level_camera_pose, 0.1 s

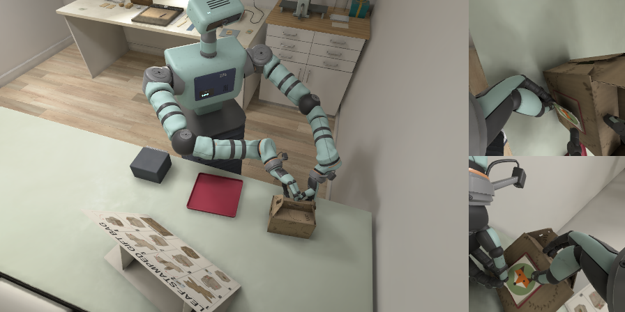R 216 767 467, 28 76 -59, 33 -65 -68, 42, tips 12 13 105, 18 66 105, 4 69 105. L 244 830 484, -88 17 -45, -32 -91 28, 0, tips 12 -40 103, 18 -45 106, 3 -43 104. Base. Camera 872, 2 76 65, 100 -2 0
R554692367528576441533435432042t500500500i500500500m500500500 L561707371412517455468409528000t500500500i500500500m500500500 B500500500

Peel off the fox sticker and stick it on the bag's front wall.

R554694366527576442533436431026i500499500m500488499 L561708371412517455468409528000t500493497i499506498m500502499
